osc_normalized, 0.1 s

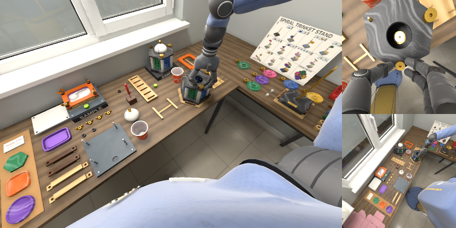R 604 -276 157, -1 1 -100, -15 -99 -1, 27, tips 0 -25 176, 15 24 178, -15 24 179. Base. Camera 125 -20 650, 55 -10 -83, -19 -98 0

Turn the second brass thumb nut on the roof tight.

[-0.003, -0.001, 0.000, 0.001, 0.001, 0.289, 0.65, 0.000, 0.000, 0.000, 0.000, 0.000, 0.000, 0.000, 0.000, 0.000, 0.000, 0.000, 0.000]
